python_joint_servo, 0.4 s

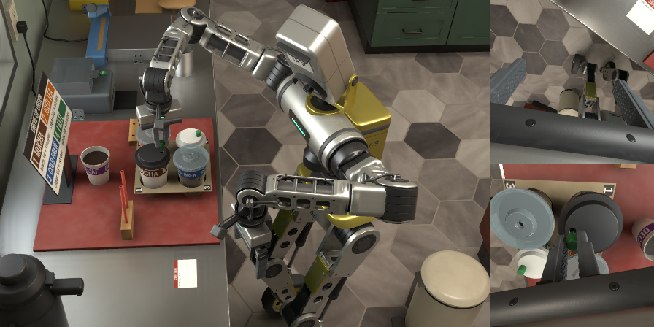R joints 118 38 -103 97 112 -92 -29, 442 -162 202, 0 0 -100, 100 -8 1, 13. L joints -22 129 35 102 126 -89 31, 394 314 251, 0 0 -100, 0 -100 0, 110. Torso joints 435. Base. Camera 813 1167 1461, -30 -65 -70, -92 40 3
right.servo_j([2.068, 0.669, -1.802, 1.696, 1.957, -1.609, -0.506])
right.gripper.move(0.013)
left.servo_j([-0.384, 2.247, 0.605, 1.782, 2.201, -1.550, 0.537])
left.gripper.move(0.110)
torso.move(0.435)
base.move(0.000, 0.000, 0.000)

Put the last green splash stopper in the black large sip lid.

right.servo_j([2.021, 0.681, -1.817, 1.730, 1.914, -1.563, -0.491])
right.gripper.move(0.008)
